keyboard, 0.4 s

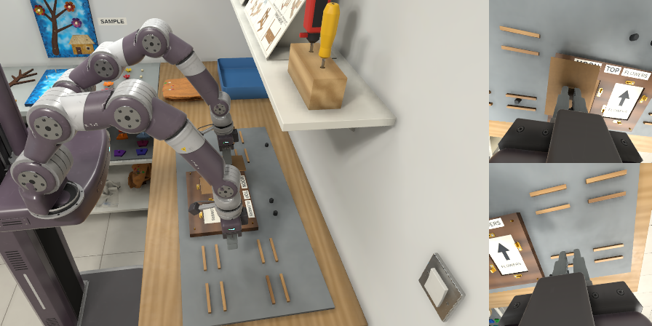R -10 803 654, 6 100 1, 16 0 -99, 15. L -36 806 1022, 10 99 -1, 17 -3 -99, 11. Base. Camera 1709, 2 62 78, 100 -3 0

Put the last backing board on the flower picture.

L> a10 r3 s97 k1 j1 x4
